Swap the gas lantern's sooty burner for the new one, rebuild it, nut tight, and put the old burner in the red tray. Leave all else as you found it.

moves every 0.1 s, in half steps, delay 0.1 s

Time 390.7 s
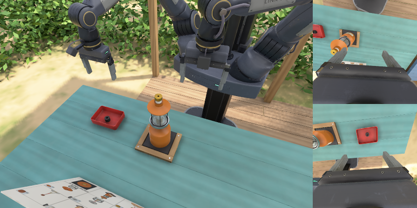C546 R442610400500600500409500541110e492527456 L534594362500600500593500464110e612526371

hold
hold
hold
hold
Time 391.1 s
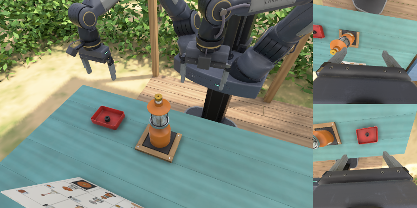C546 R442611400500600500409500541110e492527456 L534594362500600500593500464110e611526371

hold
hold
hold
hold
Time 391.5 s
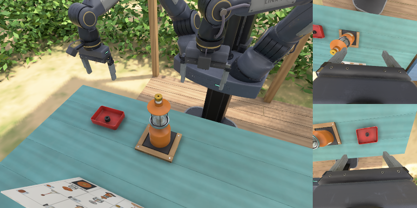C546 R442611400500600500409500541110e492527456 L534594362500600500593500464110e611527371

hold
hold
hold
hold
